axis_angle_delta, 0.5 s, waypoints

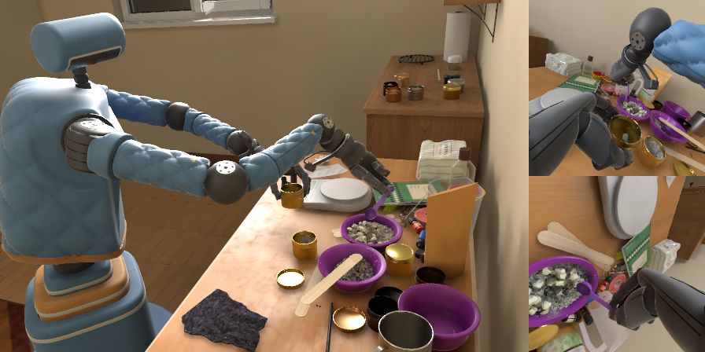R 760 -489 128, 26 -86 -44, 70 48 -54, 0, tips 17 40 123, 24 53 124, 6 53 124, -14 42 56. L 580 -332 105, -19 -81 -55, -97 23 0, 52, tips 17 -10 124, 27 -80 124, 6 -78 124, -14 -43 57. Camera 119 -1286 667, 34 84 -43, 91 -41 -9

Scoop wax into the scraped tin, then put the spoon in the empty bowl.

right position: -0.7 0.1 -2.3; rotation: 0.44 -0.81 -0.39 4.0; thumb: 0.3 1.7 -0.7; index: -0.1 -1.0 -0.4; middle: 0.0 -0.7 -0.3; ring: 0.0 0.0 0.0
left position: 0.0 0.0 0.0; rotation: 0.02 0.00 1.00 0.5; gripper: 3.8; thumb: 0.1 -1.4 -0.1; index: -0.1 0.7 -0.1; middle: 0.0 0.6 -0.1; ring: 0.0 0.1 0.0
